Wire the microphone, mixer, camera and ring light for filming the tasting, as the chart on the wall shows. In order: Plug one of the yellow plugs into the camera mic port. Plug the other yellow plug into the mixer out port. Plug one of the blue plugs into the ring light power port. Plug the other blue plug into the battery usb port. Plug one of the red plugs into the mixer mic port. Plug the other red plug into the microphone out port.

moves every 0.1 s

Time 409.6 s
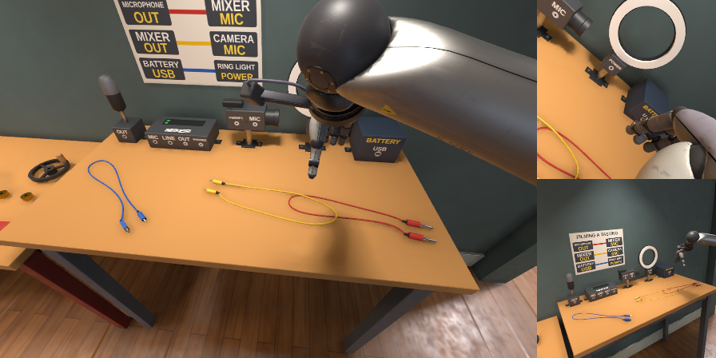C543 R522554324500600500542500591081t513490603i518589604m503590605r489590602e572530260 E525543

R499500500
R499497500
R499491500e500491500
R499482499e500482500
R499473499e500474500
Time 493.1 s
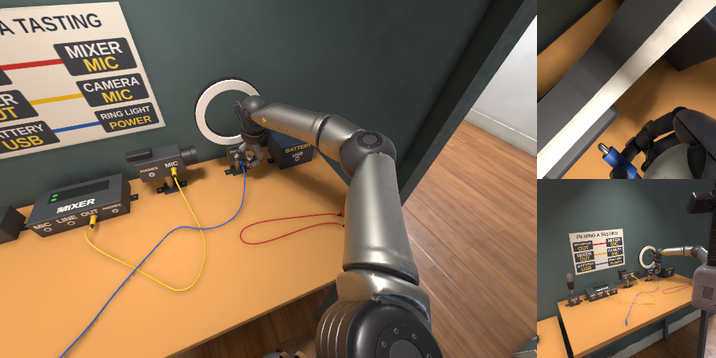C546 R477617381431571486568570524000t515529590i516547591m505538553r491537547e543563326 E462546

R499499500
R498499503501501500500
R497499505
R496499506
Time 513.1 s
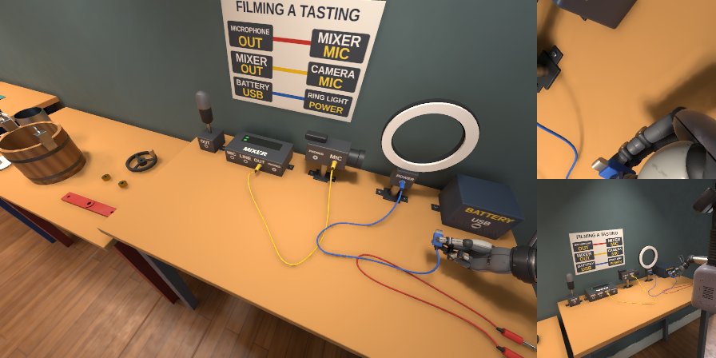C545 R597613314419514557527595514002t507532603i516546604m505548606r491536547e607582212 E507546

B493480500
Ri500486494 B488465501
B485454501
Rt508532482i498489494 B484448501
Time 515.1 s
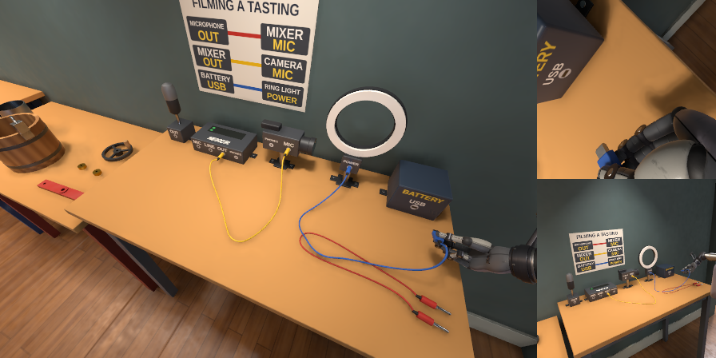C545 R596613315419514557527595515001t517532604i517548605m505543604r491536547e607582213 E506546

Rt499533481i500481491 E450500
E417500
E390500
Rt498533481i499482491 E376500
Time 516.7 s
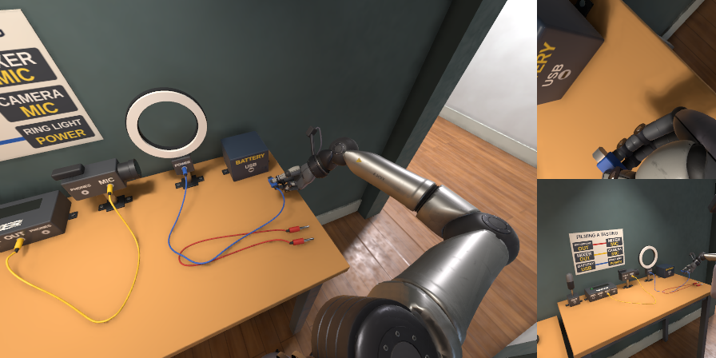C545 R504613359403514480508595529003t513532604i518548605m505546605r491536547e586582297 E460546

R473528530490501496500t500532482m499484490
R467534538488502495500
R469530540490502495500
R474522537493502496500
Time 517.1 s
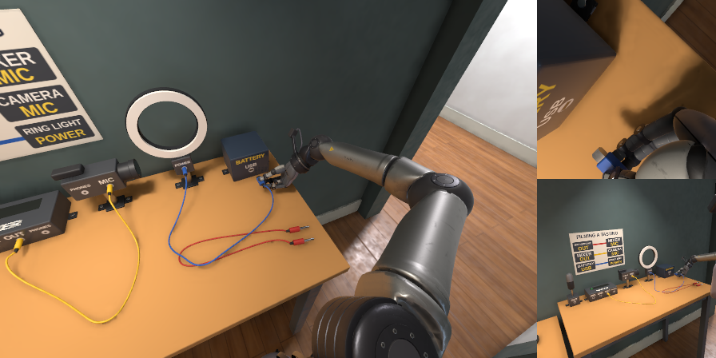C545 R494624371404516479513598515003t513532604i518548605m505546605r491536547e574574311 E460546

R481511530
R487504523
R492501514
hold
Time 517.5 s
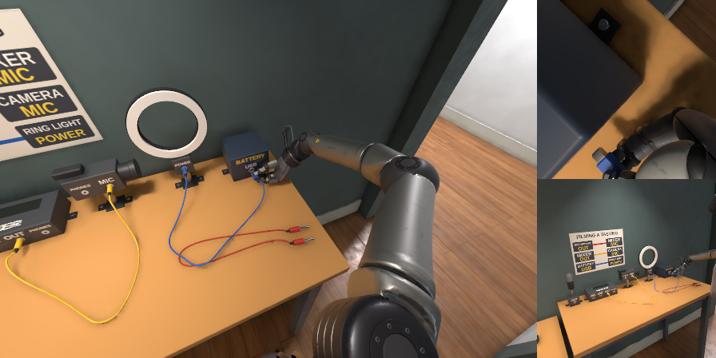C545 R490626379404517480514598513003t513532604i518548605m505547605r491536547e563572319 E460546

hold
hold
R500499499
Rt499532482m499483490
hold
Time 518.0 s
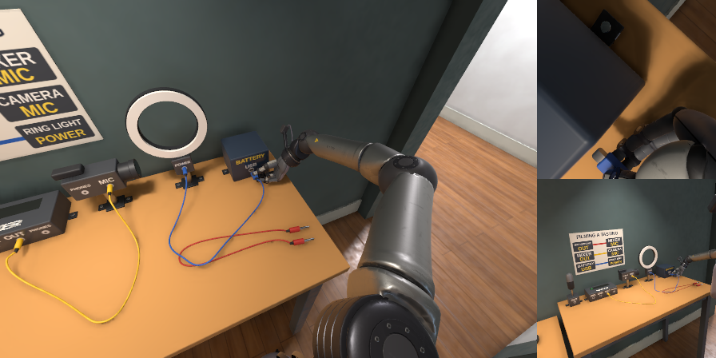C545 R490626379404517480514598513003t512532604i518548605m505547605r491536547e562571320 E460546

hold
R501499499
hold
hold
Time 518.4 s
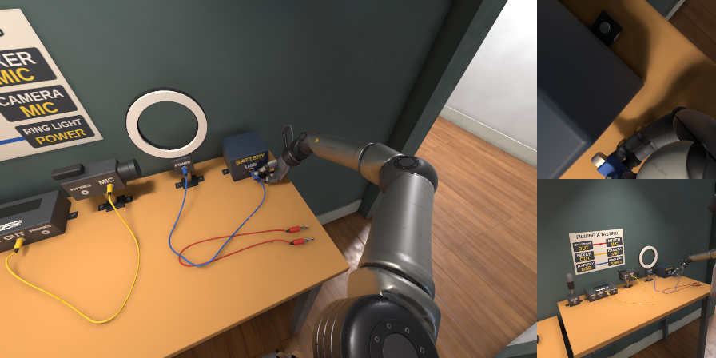C545 R490626379403517480514598513003t509532604i518547605m504548606r491536547e562571320 E460546

hold
hold
Rt504531483i499485493m500481489
hold
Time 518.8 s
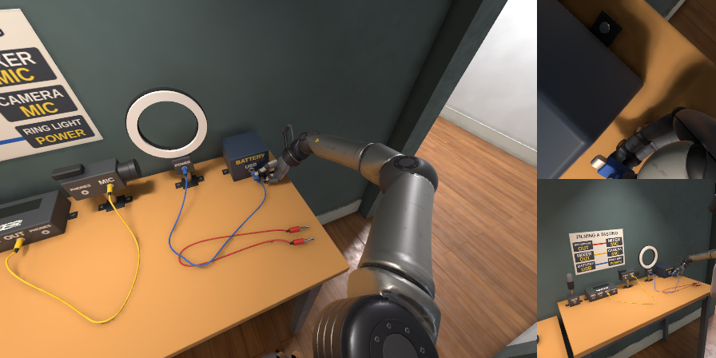C545 R490626379403517480514598514002t508532604i518546604m504548606r491536547e562572320 E460546

R499499498497501499500
R499500498489503495500
R498500499484504493500t506531483
R496500503487503494500
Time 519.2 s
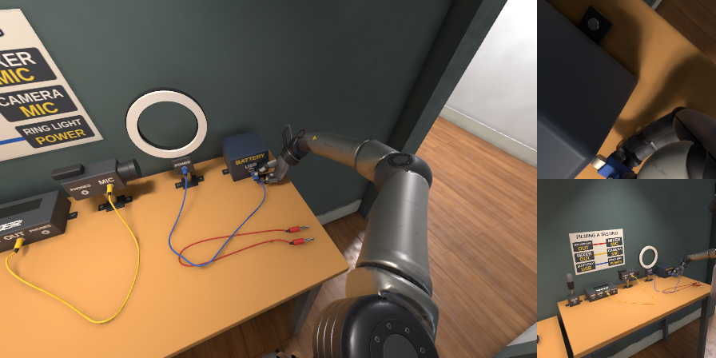C545 R490627379404519481519598502002t509532604i518547604m504548606r491536547e560571321 E460546

R495500507
R494499510
R495499510
hold
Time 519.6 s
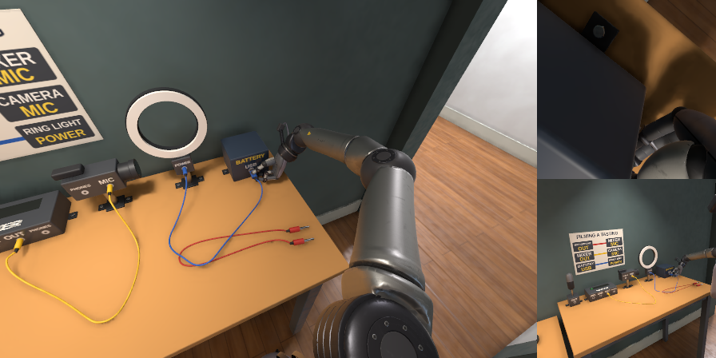C545 R489627382404521480521598497002t508532604i518546604m504549606r491536547e554571324 E460546

hold
R498498503
Rt508531483m500480488
hold
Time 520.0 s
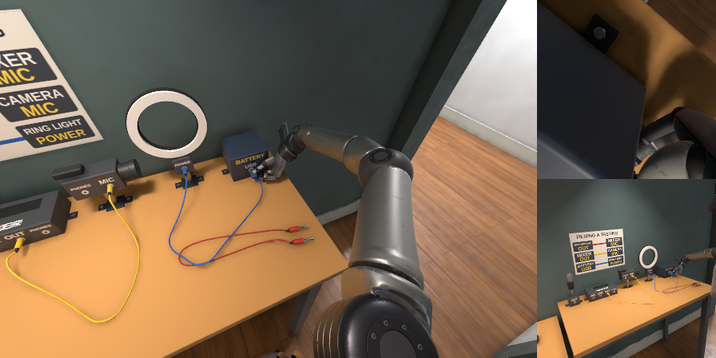C545 R488627382404521480521598497002t507533604i518546604m504549606r491536547e553571324 E460546

hold
R499498499
R500498496t509531483m499479487
R501499493
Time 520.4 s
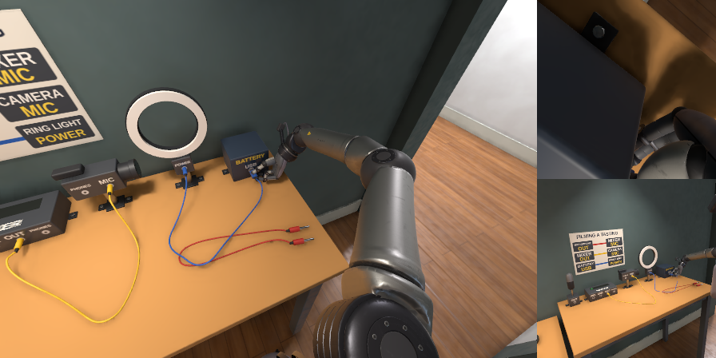C545 R489627381404520480521598498003t509532604i518546604m505548606r491536547e554571324 E460546

R502499491
hold
hold
hold
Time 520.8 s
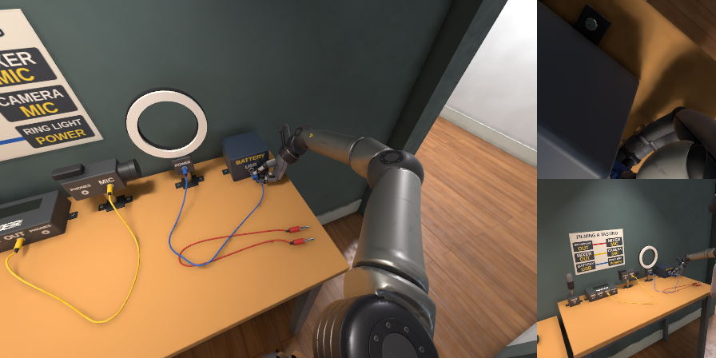C545 R489627380404520481521598498003t511532604i518547605m505548605r491536547e557570322 E460546

hold
R500499499
hold
R500499500499500499500
R499500502496501498500
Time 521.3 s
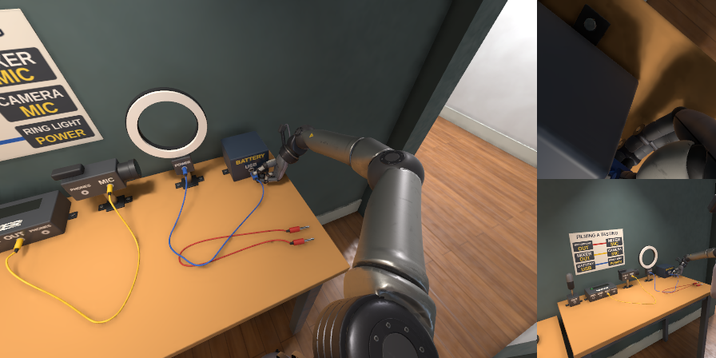C545 R489627380404520481521598497003t511532604i518547605m505548605r491536547e557570322 E460546

R497500505495501498500
R496500508e487507506
R495499508t507532482i499486493
hold
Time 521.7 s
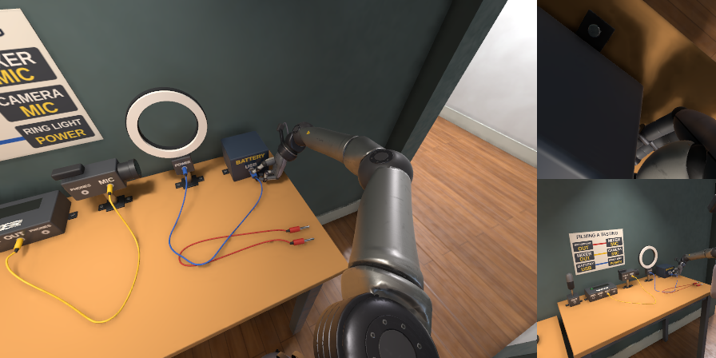C545 R489627382404521480523597493003t510532604i518546604m505548605r491536547e553572324 E460546

hold
Ri498488495m499479487
hold
hold
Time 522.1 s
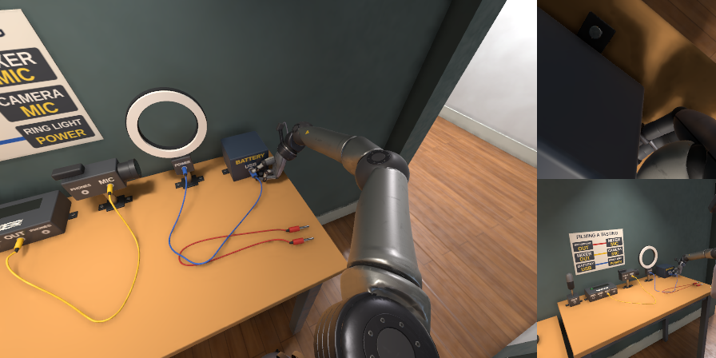C545 R488627382404521480523597493003t510532604i519547605m504548605r491536547e552572325 E460546

Rt508532482i498487494m500480488
R499500500
R500500497
R501500494i499486493m500481489
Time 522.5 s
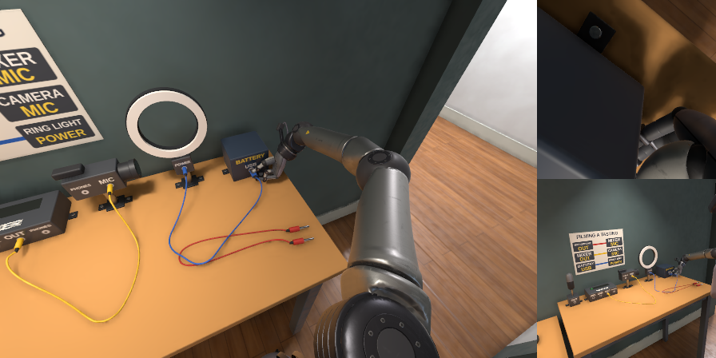C545 R489627382404521480523597493003t511532604i518547605m504548605r491536547e553572325 E460546

R502500492
R503500491
Ri498488495m499480488
hold
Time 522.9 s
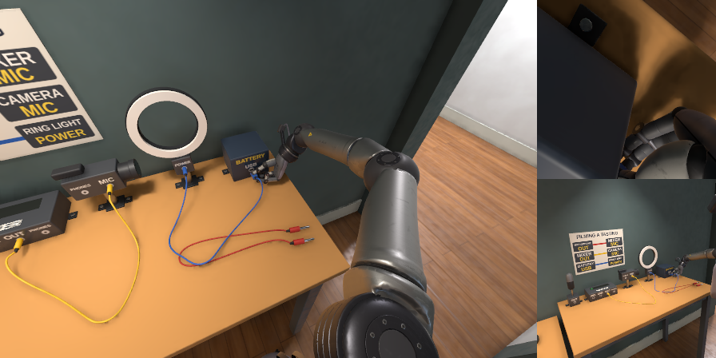C545 R490627380404521481523597493003t514532604i519548605m505546605r491536547e556572323 E460546

hold
Ri498484493m499483490
hold
hold
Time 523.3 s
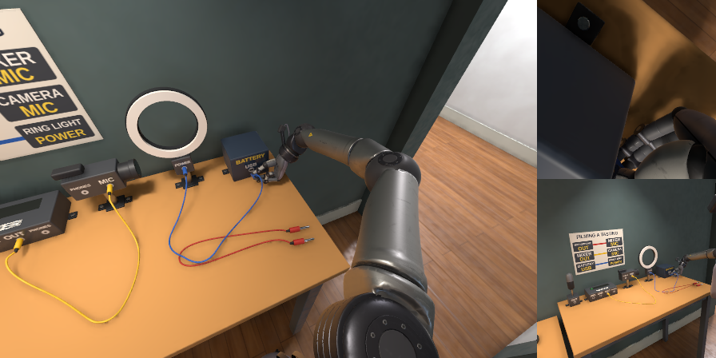C545 R490627379404521481523597493002t516532604i517549605m505544604r491536547e556572323 E460546

Rt501532482i499482492m499485491
hold
R501498499502500501500t500532482m499486491
R501497500503500501500
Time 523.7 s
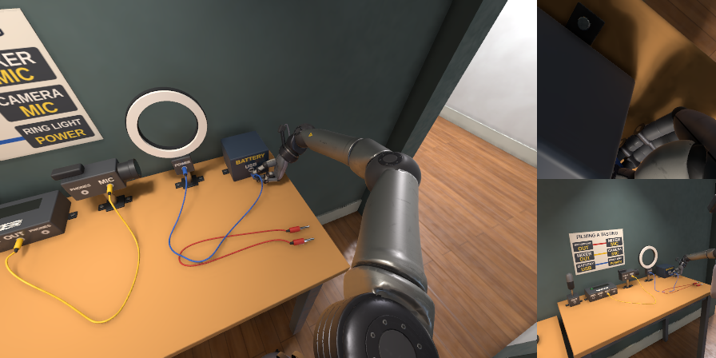C545 R490627379404521481523597493002t516532604i518549605m505544605r491536547e557572323 E460546

R500497502
R498498505t499532482m499485490
R496499508
R495499509
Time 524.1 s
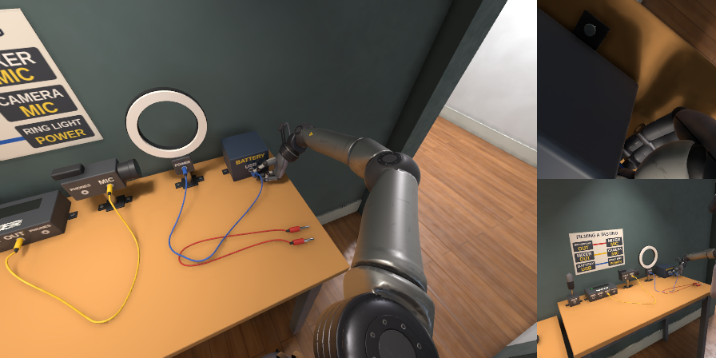C545 R490626381404521481522597495002t516532604i518549605m505544604r491536547e556572323 E460546

Rt498532482m500487492
R497499504501500500500
hold
hold
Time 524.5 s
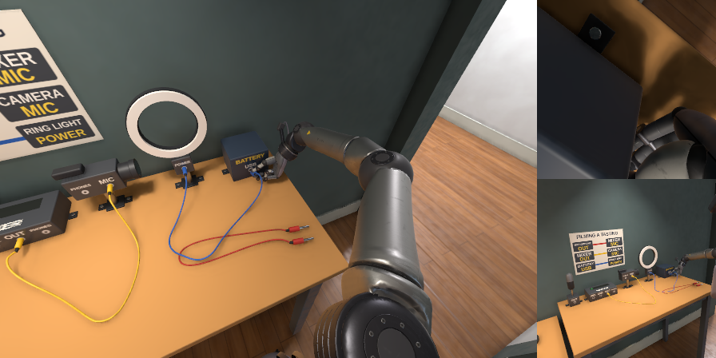C545 R489626382404521480522597495002t514532604i518549605m504545605r491536547e553572325 E460546

R499499500
R500499497
R501499494
R502499492
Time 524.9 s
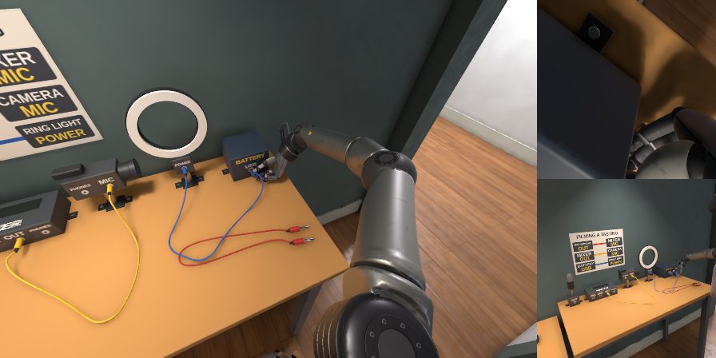C545 R489626381404521481522597496002t514532604i518549605m504545605r491536547e555572323 E460546

R502499492
Rt499531482
hold
hold
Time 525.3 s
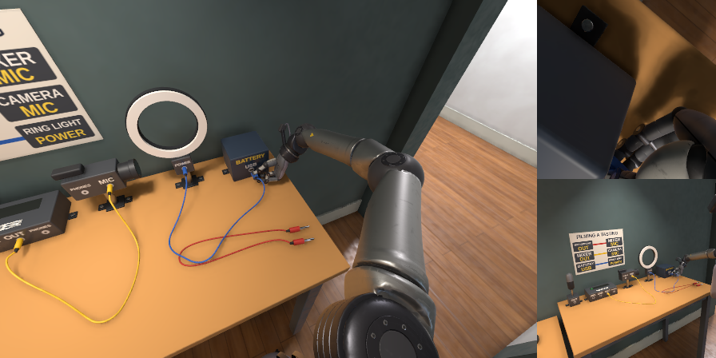C545 R490626380404521481522597496003t511532604i518548605m504547605r491536547e557572322 E460546

hold
Rt503531483i499485493m500482490
hold
Ri498487494m500480488
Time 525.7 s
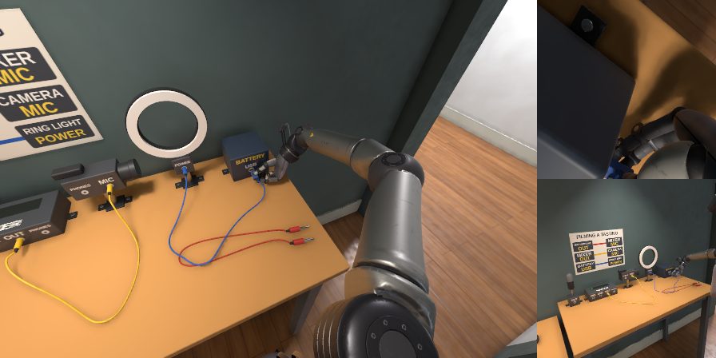C545 R490626380404521481522597496002t508532604i521545604m506549606r491536547e558572322 E460546

Rt506531484i497493497m498478486
hold
Rt509531484i498492496
hold
